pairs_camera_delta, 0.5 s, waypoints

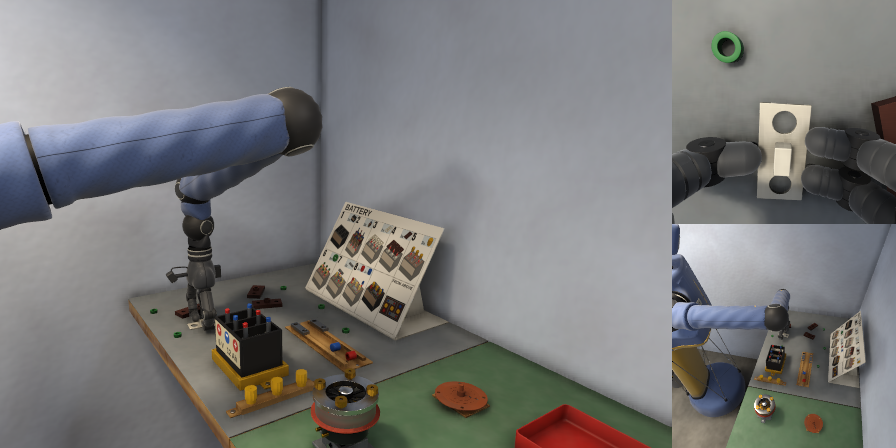R -345 260 1308, -1 97 22, -46 -20 86, 29, tips 0 -28 158, 15 24 160, -15 24 160. Base. Camera 558, 1 -97 -23

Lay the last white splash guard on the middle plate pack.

position x=-1 y=-20 z=-5 grip=-15 thumb thumb_x=+0 thumb_y=+3 thumb_z=-1 index index_x=+0 index_y=-3 index_z=-1 middle middle_x=+0 middle_y=-3 middle_z=-1 | base forward=+0 left=+0 turn_left=+0.0
